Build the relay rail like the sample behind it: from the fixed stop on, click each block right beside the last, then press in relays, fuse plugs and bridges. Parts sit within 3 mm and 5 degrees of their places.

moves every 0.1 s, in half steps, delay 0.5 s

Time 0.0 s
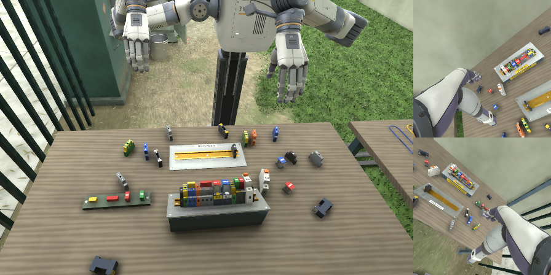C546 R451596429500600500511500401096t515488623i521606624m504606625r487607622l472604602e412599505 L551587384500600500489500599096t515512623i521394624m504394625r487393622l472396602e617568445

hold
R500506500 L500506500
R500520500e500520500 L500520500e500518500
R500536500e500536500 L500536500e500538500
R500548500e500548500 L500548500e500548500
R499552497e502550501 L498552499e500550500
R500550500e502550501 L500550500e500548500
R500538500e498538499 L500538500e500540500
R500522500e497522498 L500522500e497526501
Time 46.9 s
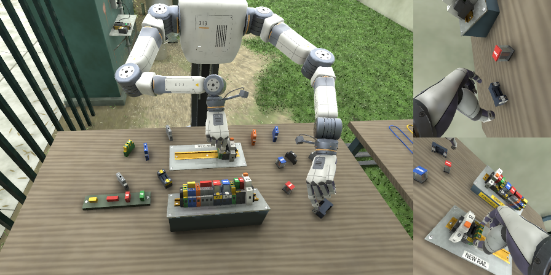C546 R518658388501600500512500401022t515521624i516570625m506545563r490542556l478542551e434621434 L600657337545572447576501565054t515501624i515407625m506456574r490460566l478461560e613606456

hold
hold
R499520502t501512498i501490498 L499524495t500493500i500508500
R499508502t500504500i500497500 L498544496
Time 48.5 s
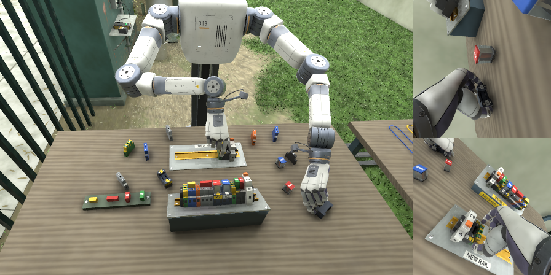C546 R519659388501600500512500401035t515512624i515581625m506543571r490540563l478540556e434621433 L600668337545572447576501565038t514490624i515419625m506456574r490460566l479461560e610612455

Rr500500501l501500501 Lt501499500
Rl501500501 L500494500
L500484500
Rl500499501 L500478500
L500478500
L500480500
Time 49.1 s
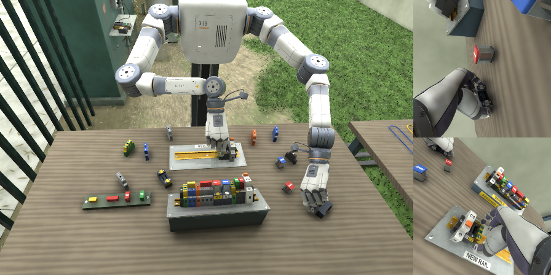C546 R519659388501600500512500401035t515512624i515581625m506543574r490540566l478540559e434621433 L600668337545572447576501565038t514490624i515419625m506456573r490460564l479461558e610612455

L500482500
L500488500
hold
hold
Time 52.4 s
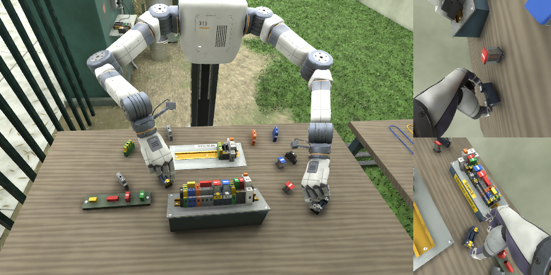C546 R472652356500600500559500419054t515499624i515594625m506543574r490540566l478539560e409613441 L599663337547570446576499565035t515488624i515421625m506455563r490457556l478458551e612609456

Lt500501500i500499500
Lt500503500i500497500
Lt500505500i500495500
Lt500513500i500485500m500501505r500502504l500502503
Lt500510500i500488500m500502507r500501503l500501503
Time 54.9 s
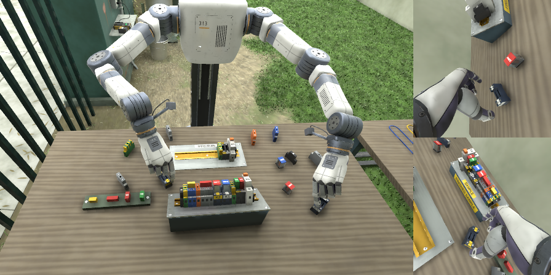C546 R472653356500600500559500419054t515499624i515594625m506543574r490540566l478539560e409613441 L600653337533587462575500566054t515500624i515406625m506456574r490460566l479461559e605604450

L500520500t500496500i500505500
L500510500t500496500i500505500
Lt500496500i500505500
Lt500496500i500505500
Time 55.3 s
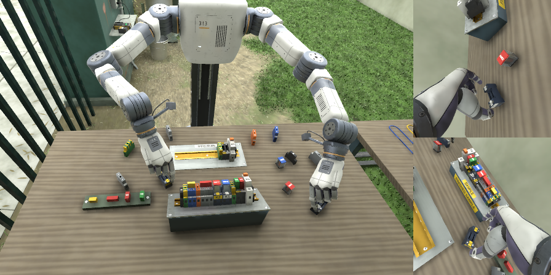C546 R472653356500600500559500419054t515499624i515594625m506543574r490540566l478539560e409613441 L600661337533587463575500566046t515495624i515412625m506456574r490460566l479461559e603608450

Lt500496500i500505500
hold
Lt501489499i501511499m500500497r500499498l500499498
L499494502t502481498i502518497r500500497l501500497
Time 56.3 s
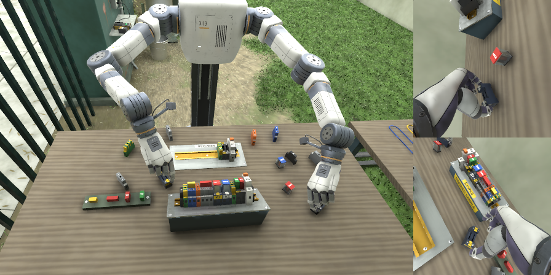C546 R472653356500600500559500419054t515499624i515594625m506543574r490540566l478539560e409613441 L599661338533587463575500566035t515488625i515421625m506456571r490460563l479461557e604608451

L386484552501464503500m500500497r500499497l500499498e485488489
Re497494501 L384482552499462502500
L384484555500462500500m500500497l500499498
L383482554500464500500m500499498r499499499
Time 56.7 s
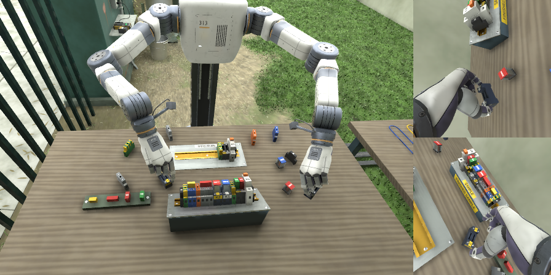C546 R472652356500600500559500419054t515499624i515594625m506543574r490540566l478539560e409613441 L587651347538586466567500574035t515488625i515421625m506456568r490460560l479461554e615598456

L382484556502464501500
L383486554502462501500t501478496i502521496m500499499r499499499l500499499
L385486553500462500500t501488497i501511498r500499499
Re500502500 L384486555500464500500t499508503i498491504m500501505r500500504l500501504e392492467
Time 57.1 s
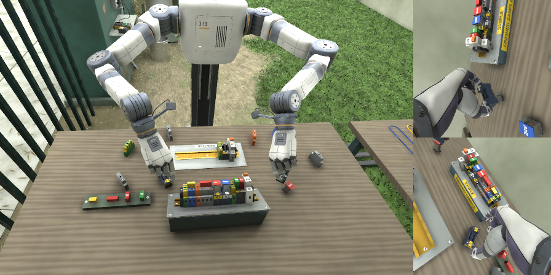C546 R472652356500600500559500419054t515499624i515594625m506543574r490540566l478539560e409612441 L563647359545586477545500589035t515488625i515421625m506456565r491459557l479460552e609596452

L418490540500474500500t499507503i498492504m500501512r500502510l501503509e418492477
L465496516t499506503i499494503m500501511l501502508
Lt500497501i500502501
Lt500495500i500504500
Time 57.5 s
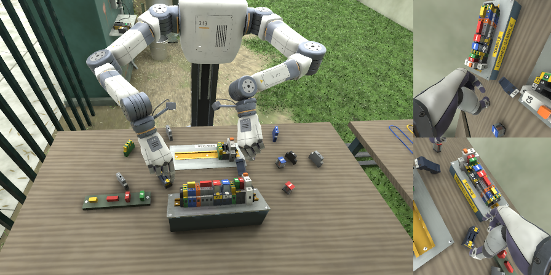C546 R472653356500600500559500419054t515499624i515594625m506543574r490540566l478539560e409612441 L539644371549586489520501598000t516465621i517444621m506455563r490458556l478458551e592595444

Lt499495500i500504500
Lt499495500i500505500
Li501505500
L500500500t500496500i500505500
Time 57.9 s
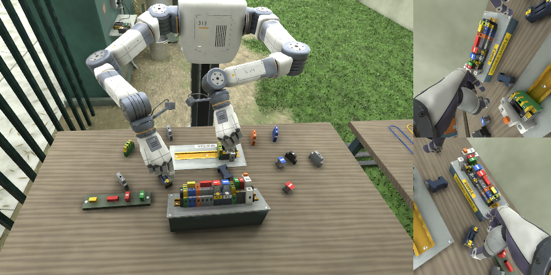C546 R472653356500600500559500419054t515499624i515594625m506543574r490540566l478539560e409612441 L529643376550586495509501600007t516469624i516438626m506457574r490460566l479461559e581594441

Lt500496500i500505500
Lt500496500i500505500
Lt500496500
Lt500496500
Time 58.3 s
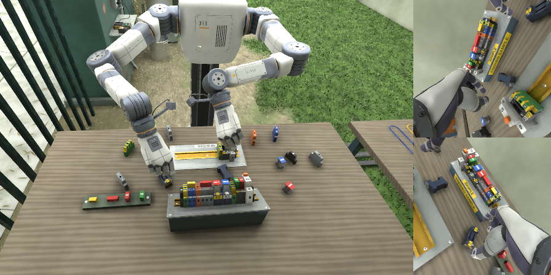C546 R471653356500600500559500419054t515499624i515594625m506543574r490540566l478539560e409612441 L528643376550586495509501600000t515464624i516443626m506457574r490460566l479461559e581594441

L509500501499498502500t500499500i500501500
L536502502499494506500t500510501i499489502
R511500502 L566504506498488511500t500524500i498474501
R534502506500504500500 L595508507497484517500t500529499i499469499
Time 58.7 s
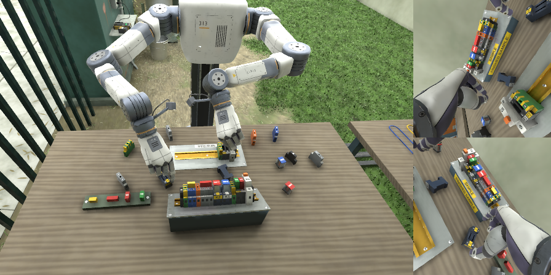C546 R472653356500600500559500419054t515499624i515594625m506543574r490540566l478539560e409612441 L529643376550586495509501600000t515461625i516448626m506457574r490460566l479461559e581594441

R561504510500506500500 L613510508498480520500t500522499e602512539
R588506517500508500500 L622508509497478521500t500512499e603506546
R604506520500510500500 L621508511497478521500
R611508521500510500500 L623510512497478521500
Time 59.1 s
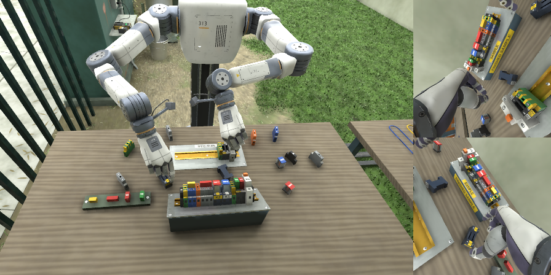C546 R473653356500600500559500419054t515499624i515594625m506543574r490540566l478539560e409612441 L537643377545589497503502600015t515474626i515433628m506457575r490460566l479461559e588595442

R613506520500510500500 L621508511497480521500
R613508520500512500500e575502475 L621508511497480521500e581506568
R612508519500512500500e579500477 L623508512497478521500e572504570
R604506517500510500500e578500481 L621508511497478521500e565504571
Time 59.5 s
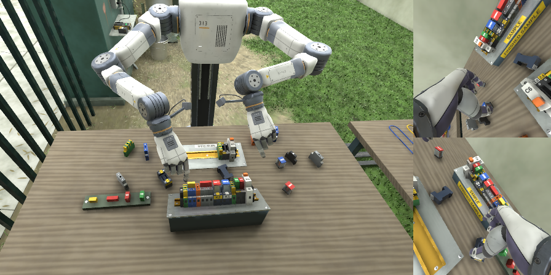C546 R492654360500600500553500415054t515499624i515594625m506543574r490540566l478539560e417614437 L562645379531595500487504599040t515491624i515415625m506457575r490460566l479461559e609598452

R588506517500508500500 L619510510495480520500e558506571
R561504510 L612510510496480519500e548504565
R535504507500504500500 L594506509497482517500e536502553
R515502502 L568504507497488512500
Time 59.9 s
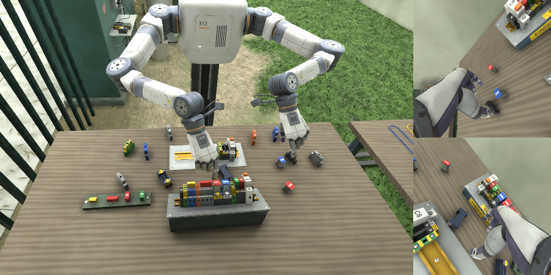C546 R512655363500600500547500412054t515499624i515594625m506543574r490540566l478539560e432614432 L584647381518598501473503596041t515491624i515415625m506457575r490460566l479461559e626600466

L540502503499494506500
R498500499 L518502501501496503500
hold
L500500500500500500500
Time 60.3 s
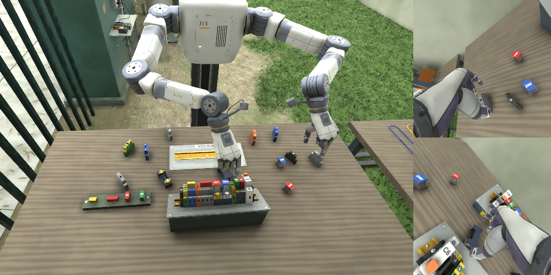C546 R527656366500600500543500410054t515499624i515594625m506543574r490540566l478539560e444615430 L609649384502600500459501591041t515491624i515415625m506457575r490460566l479461559e636601479

hold
hold
hold
R497520501500498500500t500506500i500494500
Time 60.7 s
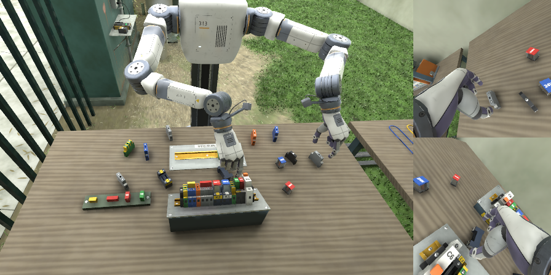C546 R527656366500600500543500410054t515499624i515594625m506543574r490540566l478539560e444615430 L612649384500600500456500590041t515491624i515415625m506457575r490460566l479461559e638601482

R497540501500496500500
R497548501t500506500
R498542499t500506500i499495500
R500532500t500506500i499495500
R500520500t500505500i500495500
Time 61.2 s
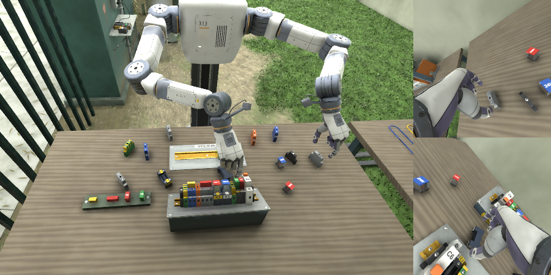C546 R527658366500600500543500410053t515500624i515593625m506543574r490540566l478539560e444615430 L612649384500600500457500590041t515491624i515415625m506457575r490460566l479461559e638601482

Rt500505500i500495500
Rt500504500i500495500
R500502500t500504500i500495500
Rt501500500i500499500
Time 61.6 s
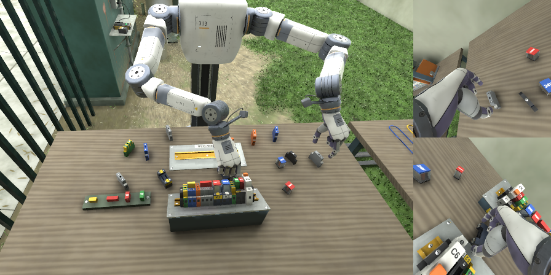C546 R526667366500600500545500410040t515509624i514584625m506543574r490540566l478539560e444620431 L612649384500600500457500590041t515491624i515415625m506457575r490460566l479461559e638601482

Rm500500499r500500499l501500499
hold
Rt500501500r500500498
Rm500500499
R500500500i501499500l500501499
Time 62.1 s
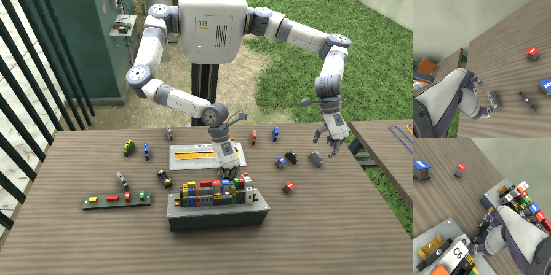C546 R526667366500600500544500410037t515510624i515582625m506543573r490540565l479539559e444620432 L612649384500600500457500590041t515491624i515415625m506457575r490460566l479461559e638601482

R500492500
R500482500
R500476500t500502500i500498500
R500478500
R500482500
R498488499
R490498494
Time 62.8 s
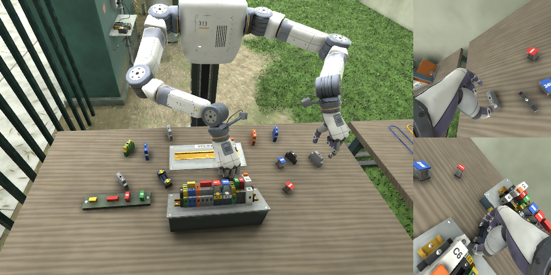C546 R526666366500600500544500410037t515510624i515582625m506543573r490540564l479540558e444620431 L612649384500600500457500590041t515491624i515415625m506457575r490460566l479461559e638601482

R481504489
R477508489
R478508490
R485506494
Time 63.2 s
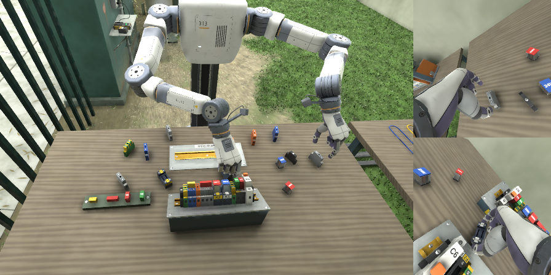C546 R526662366500600500545500410037t515511624i515581625m506543573r490540564l479540558e444618431 L612649384500600500457500590041t515491624i515415625m506457575r490460566l479461559e638601482

R493502496
R497502498
hold
hold
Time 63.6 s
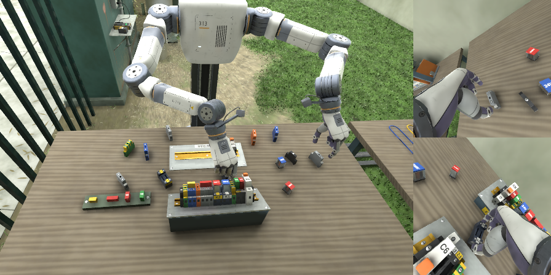C546 R522663364500600500544500410037t515511624i515581625m506543573r490540564l479540558e441619431 L612649384500600500457500590041t515491624i515415625m506457575r490460566l479461559e638601482

hold
Rt500506500i500494500
R496498502t501513499i501487499m500500497r500501498l500500498
R484478516500502500500t501521498i502480497r500500497e474488501
R467458532500508500500t501521497i502480496m500500497r500500497l501500498e451480504
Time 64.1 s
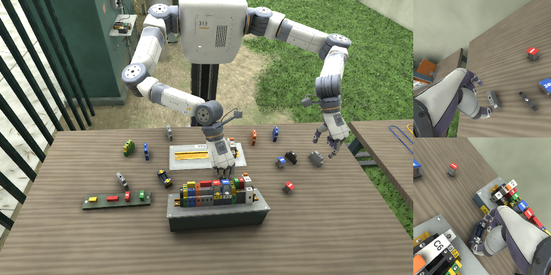C546 R521664364500600500544500410037t515511624i515581625m506543573r490540564l479540558e441619432 L612649384500600500457500590041t515491624i515415625m506457575r490460566l479461559e638601482

R454442543500526500500t501522497i502479496m500500497r500500497l501501498
R452444551501542498500m500500497r500500497l501501498
R469466568501544498500m500500497l500500498
R491494583501536498500m500500497r500501497l500500498
R508512574502520501500
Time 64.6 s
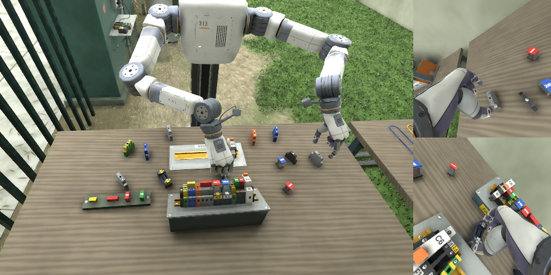C546 R518659367500600500542500409034t515512624i515580625m506543570r490540562l479540556e436617432 L612649384500600500457500590041t515491624i515415625m506457575r490460566l479461559e638601482

R514516552502508501500m500501497l500501498
R511512525
R506508510r499501499
hold
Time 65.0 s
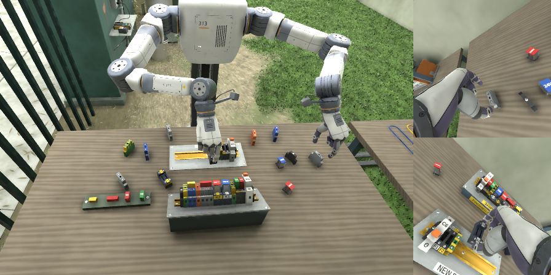C546 R511653382502600500514499401034t515512624i515579625m506544565r490541558l479540553e428616434 L612649384500600500457500590041t515491624i515415625m506457575r490460566l479461559e638601482

hold
hold
R502510501502502501500
R504520500501502503500
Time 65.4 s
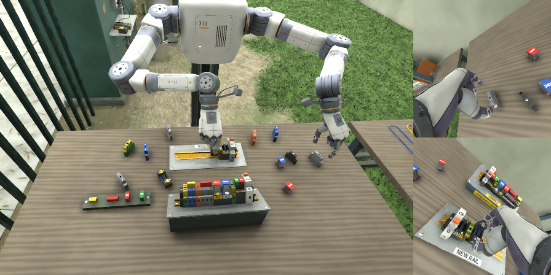C546 R513655387501600500512500401035t515512624i515579625m506545563r490542557l478541552e429619434 L612649384500600500457500590041t515491624i515415625m506457575r490460566l479461559e638601482

R506528501e507504500
R504526500
R503522499
R502518501
R502510501
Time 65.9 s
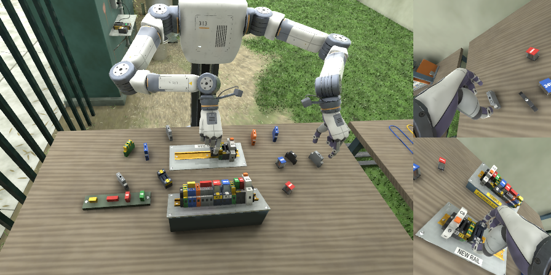C546 R513658388500600501511501401035t515512624i515579625m506545563r490542557l478541552e430620434 L612649384500600500457500590041t515491624i515415625m506457575r490460566l479461559e638601482

hold
hold
R500506500t503527495i502475495
R500510500t505541488i505461488
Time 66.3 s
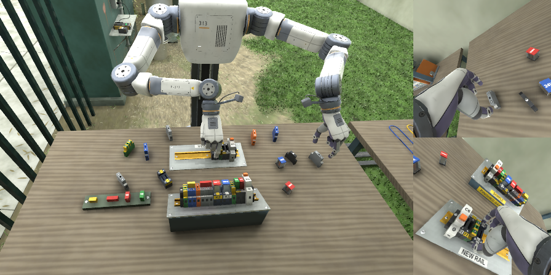C546 R514662388500600501511501401035t515512624i515579625m506545563r490542557l478541552e431621434 L612649384500600500457500590041t515491624i515415625m506457575r490460566l479461559e638601482

R500516500t506547485i506456484
R500524500t506548484i504455483r500501499
R504532500i501454482
R501538498t504547484
hold
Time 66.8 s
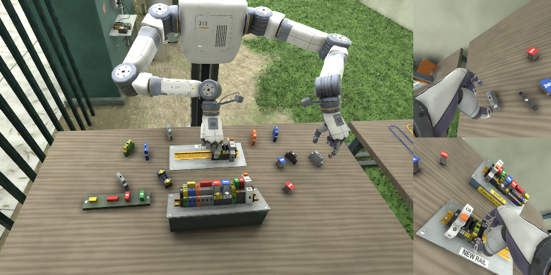C546 R514662388500600500511500401034t515513624i517579625m506545563r490542557l478541552e431621435 L612649384500600500457500590041t515491624i515415625m506457575r490460566l479461559e638601482

R498534499
R498532499
hold
Rt507552478i508448478
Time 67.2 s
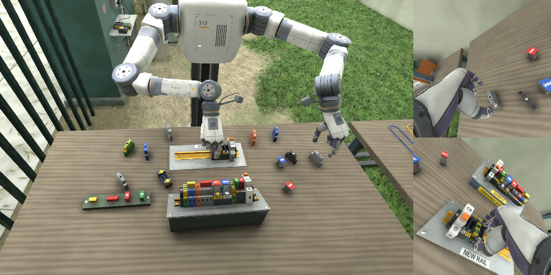C546 R514663388501600499511499401033t514514624i515580625m506545563r490543556l478541551e431622435 L612649385500600500457500590041t515491624i515415625m506457575r490460566l479461559e638601482

R497534498t508556474i509444474
R497536498t508557473i509443473
R496538495i510442474
R495542493t508554474
R496544491
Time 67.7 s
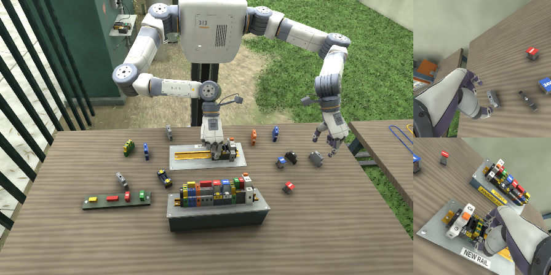C546 R515663388501600499511499401032t513515624i514581624m506545563r490543556l478541551e431622435 L612649385500600500457500590041t515491624i515415625m506457575r490460566l479461559e638601482

R496544491
hold
hold
R497522489t504530492i505467495
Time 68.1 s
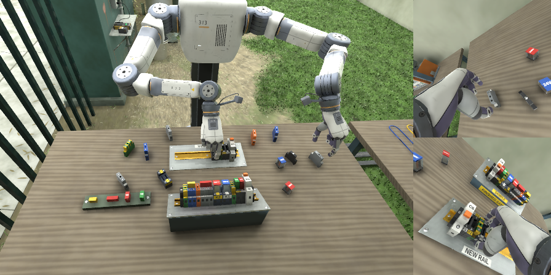C546 R514664389501600499512499401031t513519623i514584622m506545563r490543556l478541551e431623435 L612648385500600499457501590041t515491624i515415625m506457575r490460566l479461559e638601482

R497508489t500499500i500499500
R498504487t500498500i500502500
R499504495t499499499i498506499
R499498497t500490499i499512501m500499503r500499502l500499502
R498492499t501483499i500514502m500500506r500500504l500499504
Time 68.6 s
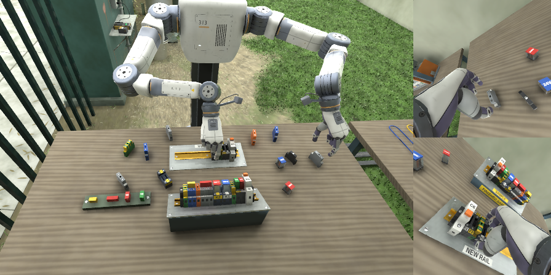C546 R514664389501600499512499401031t513519623i514584622m506545563r490543556l478541551e431623435 L612648385500600499457501590041t515491624i515415625m506457575r490460566l479461559e638601482

R498470496t501483500i501507502m500498507r500499503l500499503
R491448492500498500500t501493501i501500502m500500506r500498506l501499505e492466490
R464444474500488500500t501501501i501496501m500500505r500498505
R434458454500478500500t501504501m500501504l501499504
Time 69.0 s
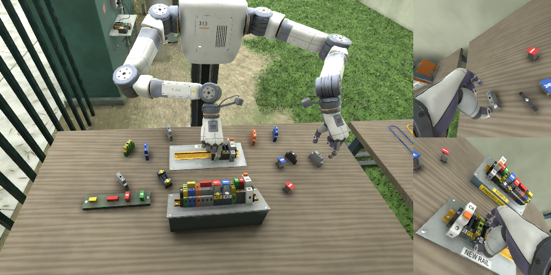C546 R514664388500600501511501401039t513512623i514587622m506545563r490543556l478541551e431623435 L612649384500600500457500590041t515491624i515415625m506457575r490460566l479461559e638601482

R412478437500470500500r500500502l500500502
R401492428500466500500t500502500r500500502
R397500426500464500500l500500501
R401500428498464499500
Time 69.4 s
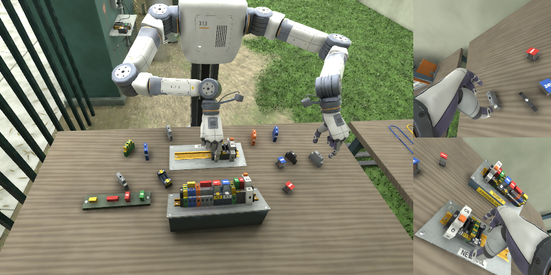C546 R513657386500600500513500401059t514496624i514596625m506543571r490541562l478540556e428617434 L612649384500600500457500590041t515491624i515415625m506457575r490460566l479461559e638601482

R408500432498468499500
R414500438500470500500
R433500452500476500500
R458500469498484499500
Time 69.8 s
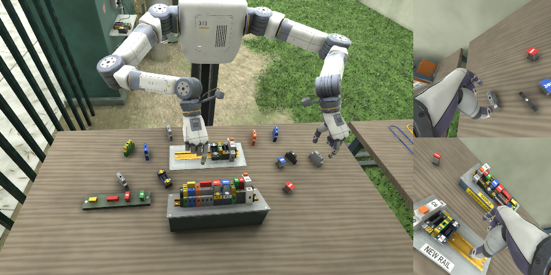C546 R494653373499600501534501406054t515499624i515594625m506544574r490540565l478539559e414614439 L612649384500600500457500590041t515491624i515415625m506457575r490460566l479461559e638601482

R480502486
hold
R500500500499500502500
hold
